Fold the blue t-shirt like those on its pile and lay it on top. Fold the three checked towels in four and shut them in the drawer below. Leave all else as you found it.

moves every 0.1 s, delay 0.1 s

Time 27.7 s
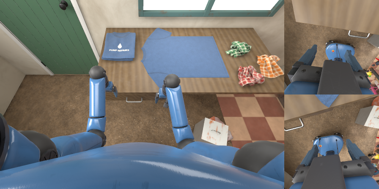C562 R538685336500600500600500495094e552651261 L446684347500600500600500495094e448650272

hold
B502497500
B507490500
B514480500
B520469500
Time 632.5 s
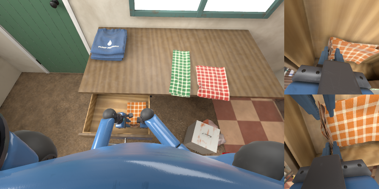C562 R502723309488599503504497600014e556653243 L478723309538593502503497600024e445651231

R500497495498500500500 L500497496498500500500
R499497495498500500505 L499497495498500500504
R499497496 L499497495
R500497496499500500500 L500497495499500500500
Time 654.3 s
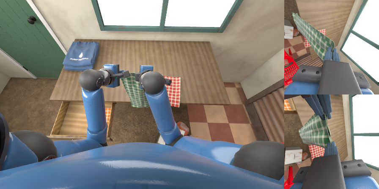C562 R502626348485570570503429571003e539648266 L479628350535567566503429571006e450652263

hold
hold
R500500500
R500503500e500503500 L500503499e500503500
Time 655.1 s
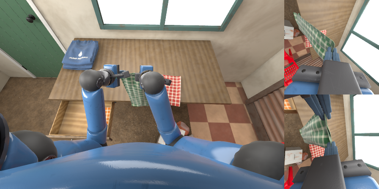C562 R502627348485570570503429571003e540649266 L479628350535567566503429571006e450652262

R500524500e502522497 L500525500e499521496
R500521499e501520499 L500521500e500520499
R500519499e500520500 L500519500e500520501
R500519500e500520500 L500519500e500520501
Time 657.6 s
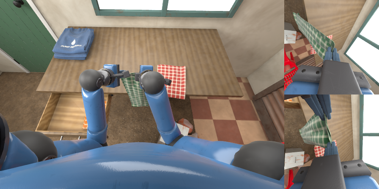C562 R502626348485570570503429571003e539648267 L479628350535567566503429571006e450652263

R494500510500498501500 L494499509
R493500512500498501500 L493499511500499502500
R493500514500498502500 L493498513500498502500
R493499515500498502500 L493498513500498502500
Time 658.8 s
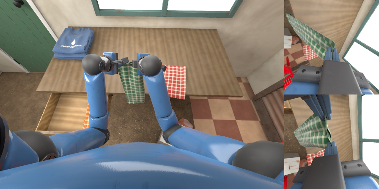C562 R497628369478569569502430571003e537643279 L474628370529569567503430571006e451648279

R501506523 L501506523
R501506523 L501506524
R501507523 L501507524
R501507524 L501507524
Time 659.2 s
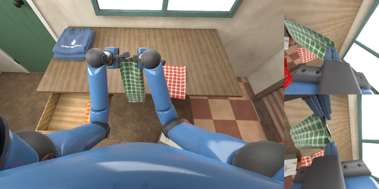C562 R497631379478569569502430571003e536641284 L475631380529569567503430571006e452646284

R501507524 L501507524
R501507525501500501500 L501507524501500500500
R501507524 L501507524
R501507524501500500500 L501507524502500500500
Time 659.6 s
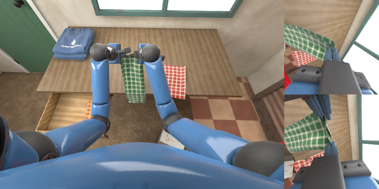C562 R498634390478568569503429571003e537638289 L475634391529568567503429571006e452643290

R501507524 L500507524
R501507523501500500500 L500507524
R501507522502500500500 L501507523501499500500
R501507522 L501507522
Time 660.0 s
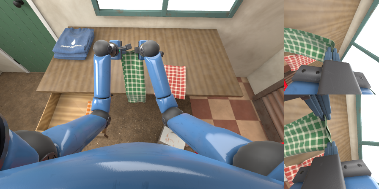C562 R498637401478568570502428570003e536635294 L475638402528567568503428570006e452640295

R501507522501500500500 L501507522501500500500
R501506522501500500500 L500506521502500500500
R500505521501500500500 L500505521
R500504520502500500500 L500504520501500500500
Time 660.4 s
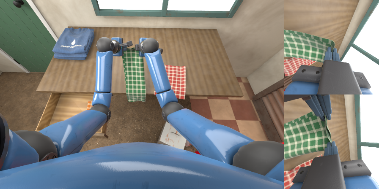C562 R498641411478566572502427568003e536631300 L476641412528566570502427568006e453637300

R501504519502500500500 L501503519502500500500
R501503518502500500500 L501504518502500500500
R501503517 L501503518502500500500
R501503516501500500500 L500503517
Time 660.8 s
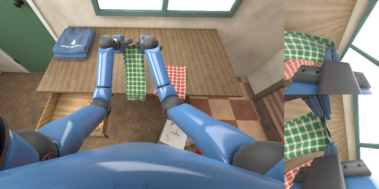C562 R499642420478564573502425566003e536627304 L476643420528564571502425566006e453634305

R500502516501500500500 L500502515501500500500
R500502514502500500500 L500502514501500500500
R501501513 L500501513502500500500
R501502511501500500500 L500502511
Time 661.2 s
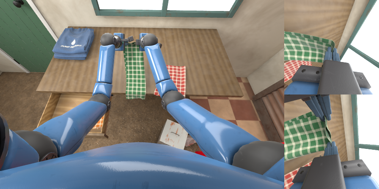C562 R499644426478563574502424565003e535623308 L476644427528563572502424565006e453630309

R501501509 L500501509
hold
R500499501
hold
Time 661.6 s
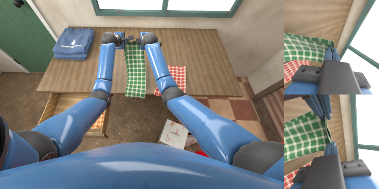C562 R499644430478563575502424565003e535621310 L476645430528562573502424565006e453629310

hold
hold
hold
hold
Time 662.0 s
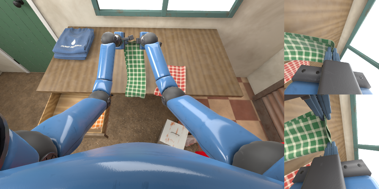C562 R499644430478563575502424564003e535621310 L476645430528562573502424564006e453629311

hold
L500499500
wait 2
R500500499 L500500499
R500500495 L501500496
R500500491499501500500 L501500492499501500500
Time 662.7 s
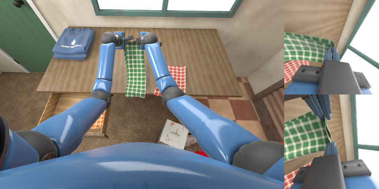C562 R499644429478563575502424565003e535621310 L476645430528562573502424565006e453629310

R501500489498501500500 L501500490498501500500
R501500489497501500500 L500499489497501500500
R501500488497501500500 L501500488497501500500
R501500487497501500500 L501500488497501500500
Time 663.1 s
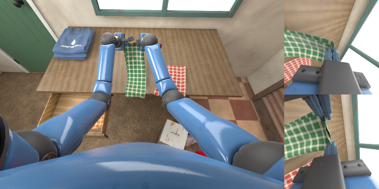C562 R499644425479565573503426567003e535624307 L477645426529565570503426567006e453631308

R501501487497501500500 L501501488497501500500
R501500486497501500500 L501501487497501500500
R501501485496501500500 L501501486496501500500
R501501485496501500500 L502500485496501501500
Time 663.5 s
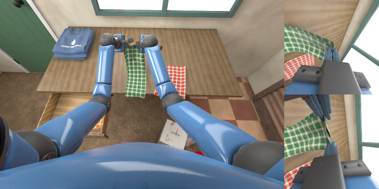C562 R500645419480568570504429570003e536627304 L477645420530568567504429570006e453633306

R501502485497500500500 L502502485497500501500
R502504484497500501500 L502504484497500500500
R502505484497500501500 L502506484497500500500
R502507484497500500500 L502507484497500500500
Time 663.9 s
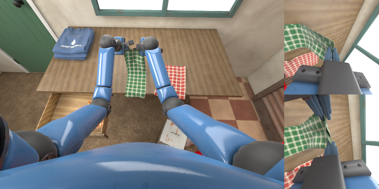C562 R501646412480571567505432573003e537631300 L478646414530571563505432574006e453636302

R501509483497500500500 L502508483497500500500
R501509483497500500500 L502509483497500500500
R502510484 L502510484
R502511485500500500500 L501510485500500500500
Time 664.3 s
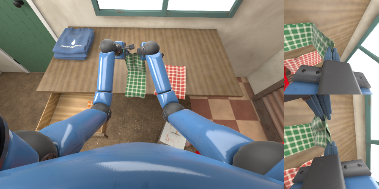C562 R501650405480574564505435576003e538635295 L479650406530574560505436576006e453639297

R501512485 L501512485501500500500
R501512485501500500500 L501513484
R501514485 L501514484501500500500
R500515484 L501515485
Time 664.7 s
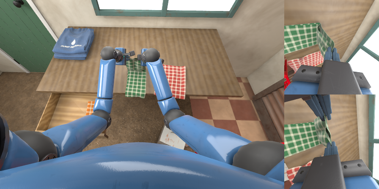C562 R502655398480573565505434575003e539640288 L479656400530573561505435576006e453643289

R500515485501500500500 L500515485501500500500
R500515485 L500515485
R501515484501500500500 L501515485501500500500
R501515484 L501515484
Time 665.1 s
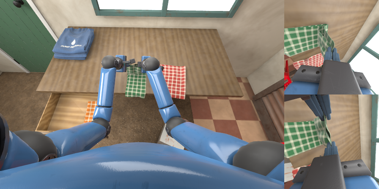C562 R502662391480573566505434575003e541644280 L479663393530572562505434575006e452647281

R500514485501500500500 L500514484501501500500
R500513485501500500500 L500513484502501500500
R500514484502500500500 L500514485502500500500
R500514484502500500500 L500514485502500500500
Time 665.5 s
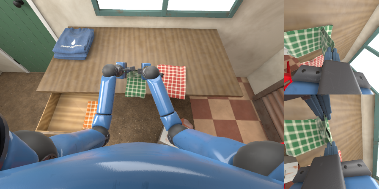C562 R502669385480571567505432573003e544647272 L479669386530571564505432573006e451650271

R500513485502500500500 L500513485
R500512485 L500512485502500500500
R500513485501500500500 L500512485
R500513486502500500500 L500513485501500500500
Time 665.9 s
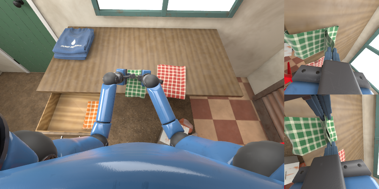C562 R502674378480570569505430572003e546650265 L479675380530569566505430571006e450652263

R500512486 L500512486501500500500
R500511487501500500500 L500512486502500500500
R500511487502500500500 L500511487502500500500
R499511487 L500511487502500499500
